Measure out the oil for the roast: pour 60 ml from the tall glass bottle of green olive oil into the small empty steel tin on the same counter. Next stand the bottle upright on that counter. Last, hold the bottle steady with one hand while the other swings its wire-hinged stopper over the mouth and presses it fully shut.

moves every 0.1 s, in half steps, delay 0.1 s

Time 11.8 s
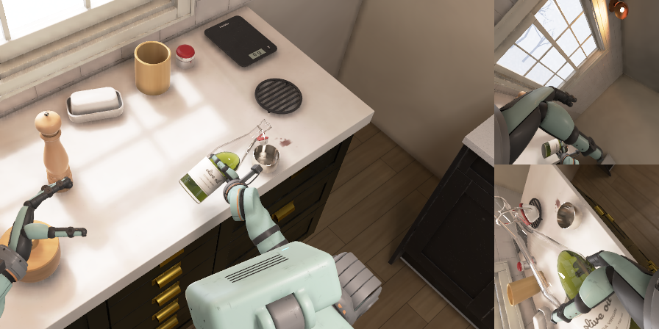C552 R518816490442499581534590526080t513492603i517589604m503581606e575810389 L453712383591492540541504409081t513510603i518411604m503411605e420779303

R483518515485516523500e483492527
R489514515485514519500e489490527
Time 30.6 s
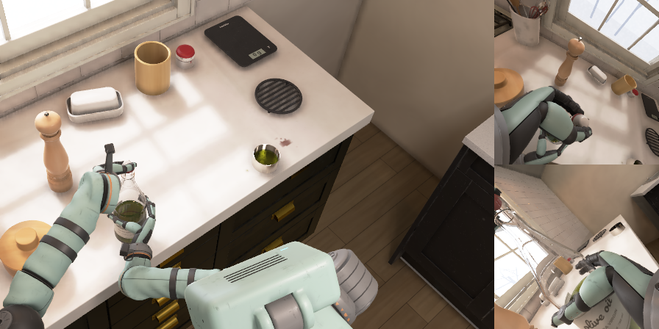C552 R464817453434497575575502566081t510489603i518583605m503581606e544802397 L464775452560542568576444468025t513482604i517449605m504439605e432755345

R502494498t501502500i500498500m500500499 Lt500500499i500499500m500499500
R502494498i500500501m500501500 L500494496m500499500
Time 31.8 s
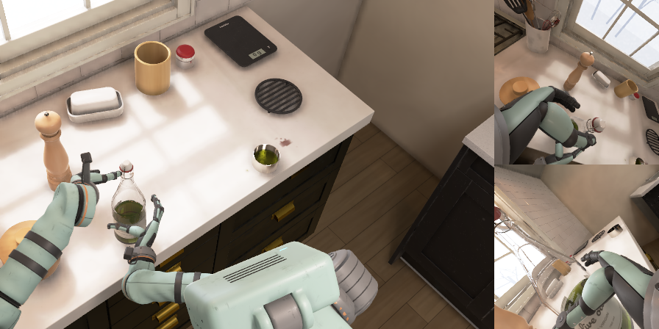C552 R467816450434497575575502566081t512470590i518604595m503604596e549805395 L455765438560542568576444468054t512494604i518429605m504426605e420751333

R547494447e545518476 L491484478t500509500i500489500m500490500
R546494452 L498492492m500495500
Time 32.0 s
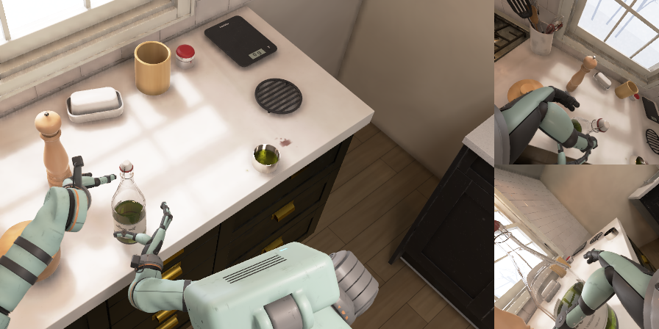C552 R472816444434497575575502566081t512469589i518609590m503609592e554808391 L452763434560542568576444468062t512498605i518425605m504422605e417749330

R540494458
R530496466
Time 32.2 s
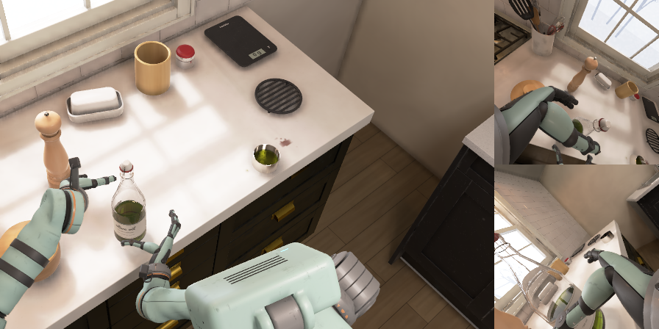C552 R477815438434497575575502566081t512469589i518610590m503610591e560809389 L452762433560542568576444468074t512504604i518418605m504417605e417749329

R519496479
R508496492
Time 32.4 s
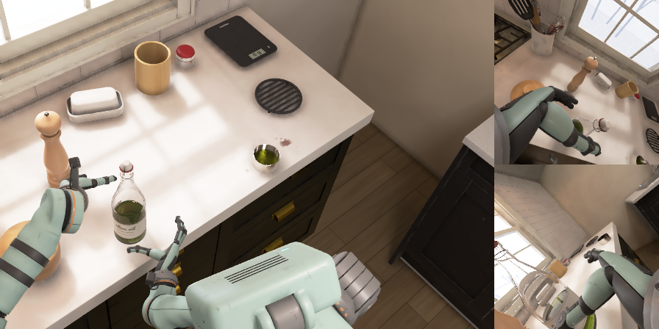C552 R481815435434497575575502567081t512469589i518610590m503610591e563811386 L452762433560542568576444468075t512505604i518417605m504417605e417749329

hold
hold
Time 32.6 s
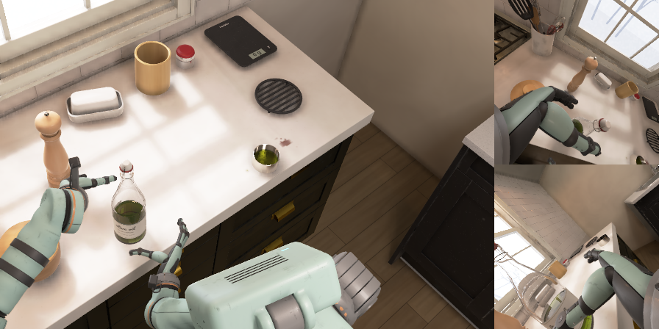C552 R481815434434497575575502566081t512469589i518610590m503610591e564811385 L452762433560542568576444468075t512505604i518417605m504417605e417749329

hold
hold
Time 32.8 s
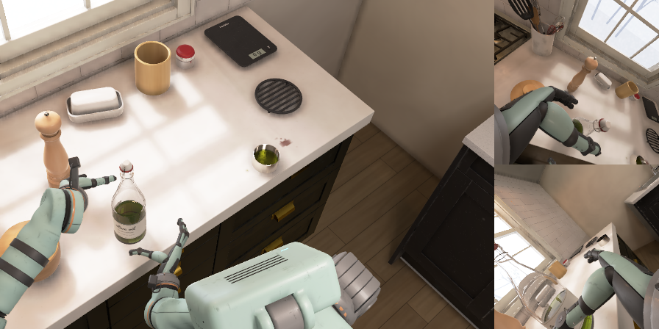C552 R481815434434497575575502566081t512469589i518610590m503610591e564811385 L452762433560542568576444468075t512505604i518417605m504417605e417749329

R502498498
hold
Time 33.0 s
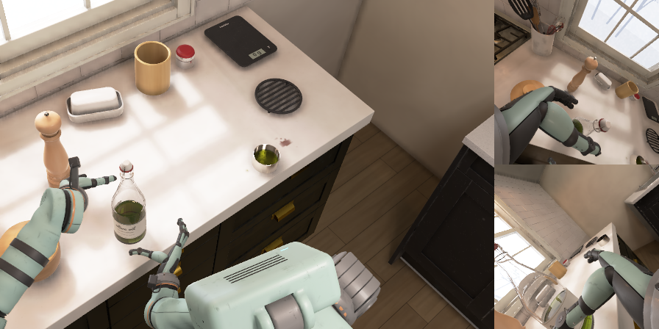C552 R481815434434497575575502566081t512469589i518610590m503610591e564811385 L452762433560542568576444468075t512505604i518417605m504417605e417749329

hold
hold
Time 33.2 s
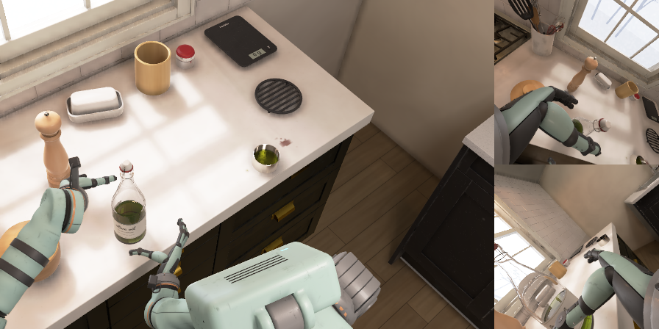C552 R481815434434497575575502566081t512469589i518610590m503610591e564811385 L452762433560542568576444468075t512505604i518417605m504417605e417749329

hold
hold
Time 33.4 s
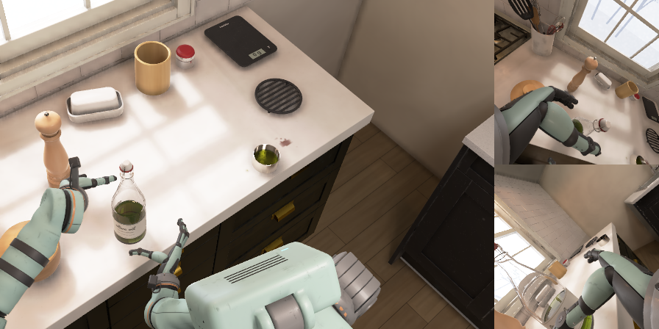C552 R481815434434497575575502566081t512469589i518610590m503610591e564811385 L452762433560542568576444468075t512505604i518417605m504417605e417749329

hold
hold
